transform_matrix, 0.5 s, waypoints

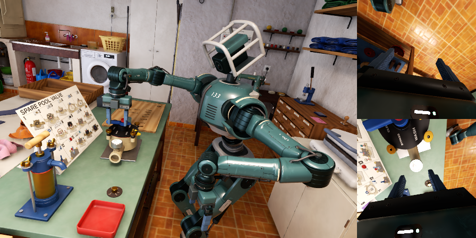R 549 29 1033, -1 1 -100, -95 31 1, 59. L 281 403 853, 0 0 -100, 0 100 0, 110. Base. Camera 571 916 1437, -29 -88 -38, -96 27 12
right matrix: -0.310 -0.951 -0.012 0.549 -0.951 0.309 0.008 0.029 -0.004 0.014 -1.000 1.033; gripper: 0.059
left matrix: -1.000 -0.001 0.000 0.281 -0.001 1.000 0.000 0.403 0.000 0.000 -1.000 0.853; gripper: 0.110
base: 0.000 0.000 0.000

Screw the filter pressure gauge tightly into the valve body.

right matrix: 0.306 -0.952 -0.012 0.532 -0.952 -0.306 0.007 -0.029 -0.010 0.009 -1.000 1.093; gripper: 0.069
left matrix: -1.000 0.000 0.000 0.281 0.000 1.000 -0.001 0.402 0.000 -0.001 -1.000 0.854
base: 0.000 0.001 0.000
